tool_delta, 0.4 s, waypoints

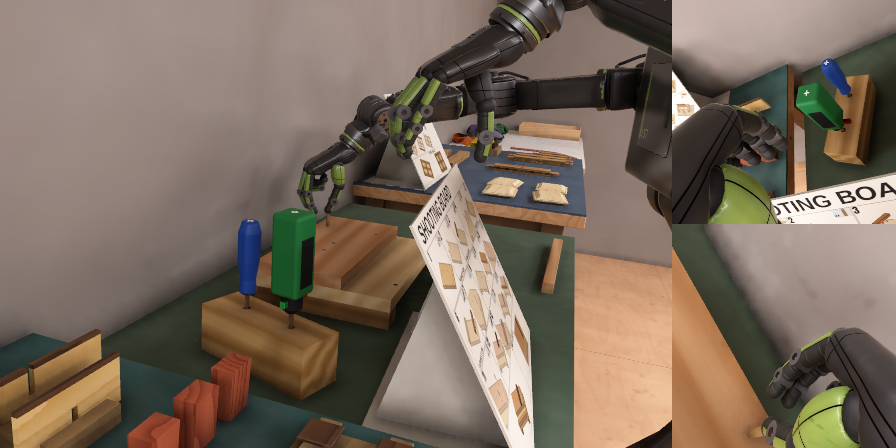R -11 293 1210, -1 100 1, -98 -1 -18, 14, tips 16 32 124, 24 62 126, 6 62 125, -10 40 66, -21 39 60. L 127 87 680, 0 100 1, 100 0 1, 72, tips 15 -3 125, 21 -91 126, 4 -90 125, -12 -91 122, -28 -93 108. Base. Camera 408, 2 26 97, 100 -7 0

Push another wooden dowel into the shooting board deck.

R500497521501500500501t499500500i500500500m500500500r500500500l500500500 L499500500500500500501t500500500i500500500m500500500r500500500l500501500 B500500500
